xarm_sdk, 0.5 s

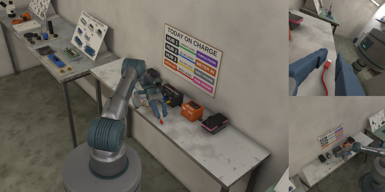R 424 323 903, -5 -93 -37, -99 1 12, 28. Base. Camera -171 -862 2024, 31 74 -59, 92 -38 1
arm.set_servo_cartesian([424.4, 322.9, 903.3, 162.8, -67.0, -74.7])
arm.set_gripper_position(262)
base.move(0.0, 0.0, 0.0)

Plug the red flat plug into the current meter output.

arm.set_servo_cartesian([431.7, 319.7, 882.0, 162.1, -63.0, -84.4])
arm.set_gripper_position(214)
